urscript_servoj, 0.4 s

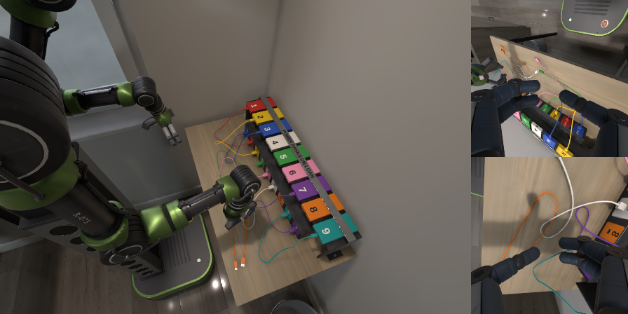R joints -11 -9 98 -10 -112 -13, 389 -182 93, 26 3 -96, 88 40 25, 25, tips 0 -21 129, 12 21 130, -12 20 130. L joints -4 -46 136 -9 -79 -76, 230 156 200, 24 -52 -82, 0 84 -54, 25, tips 0 22 129, 12 -21 131, -12 -21 131. Torso joints 807. Base. Camera 254 -455 910, 20 54 -82, 94 -33 1
servoj([-0.1915, -0.1613, 1.7078, -0.1756, -1.9618, -0.2323]) # right
rq_move(205) # right
set_thumb([0.000, -0.021, 0.129]) # right
set_index([0.012, 0.021, 0.130]) # right
set_middle([-0.012, 0.020, 0.130]) # right
servoj([-0.0780, -0.8112, 2.3698, -0.1591, -1.3831, -1.3335]) # left
rq_move(204) # left
set_thumb([0.000, 0.022, 0.129]) # left
set_index([0.012, -0.021, 0.131]) # left
set_middle([-0.012, -0.021, 0.131]) # left
set_torso([0.807])
set_base([0.000, 0.000, 0.0000])

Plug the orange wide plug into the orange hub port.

servoj([0.1036, -0.1902, 1.6788, 0.0081, -1.9644, 0.0319]) # right
rq_move(204) # right
set_index([0.012, 0.020, 0.130]) # right
servoj([-0.0794, -0.8111, 2.3696, -0.1598, -1.3836, -1.3320]) # left
set_thumb([0.000, 0.021, 0.129]) # left
set_base([0.000, 0.000, 0.0001])
